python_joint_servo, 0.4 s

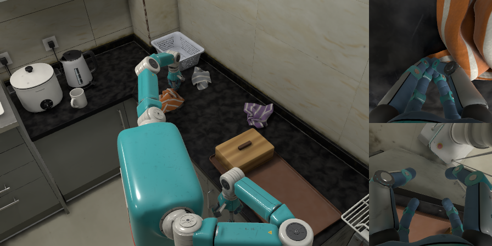R joints 92 49 -76 142 96 -82 26, 248 -128 84, -9 1 -100, 8 100 0, 60, tips 0 -37 123, 37 0 123, 0 36 123, -36 0 123. L joints 59 102 -98 53 -48 66 -161, 279 795 29, -1 0 -100, -42 -91 0, 0, tips 0 7 125, 6 0 127, 0 1 124, -7 0 125. Torso joints 301. Base. Camera -28 -786 1259, 15 71 -69, 96 -27 -7
right.servo_j([1.600, 0.856, -1.318, 2.482, 1.676, -1.431, 0.457])
right.gripper.move(0.060)
right.move_thumb(0.000, -0.037, 0.123)
right.move_index(0.037, 0.000, 0.123)
right.move_middle(0.000, 0.036, 0.123)
right.move_ring(-0.036, 0.000, 0.123)
left.servo_j([1.031, 1.787, -1.705, 0.926, -0.843, 1.158, -2.811])
left.gripper.move(0.000)
left.move_thumb(0.000, 0.007, 0.125)
left.move_index(0.006, 0.000, 0.127)
left.move_middle(0.000, 0.001, 0.124)
left.move_ring(-0.007, 0.000, 0.125)
torso.move(0.301)
base.move(0.000, 0.000, 0.000)

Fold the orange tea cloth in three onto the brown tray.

right.move_thumb(0.000, -0.037, 0.124)
right.move_middle(0.000, 0.037, 0.123)
left.servo_j([1.060, 1.815, -1.685, 0.941, -0.879, 1.195, -2.794])
left.move_thumb(0.000, -0.030, 0.089)
left.move_index(-0.045, 0.000, 0.067)
left.move_middle(0.000, 0.044, 0.070)
left.move_ring(0.038, 0.000, 0.070)
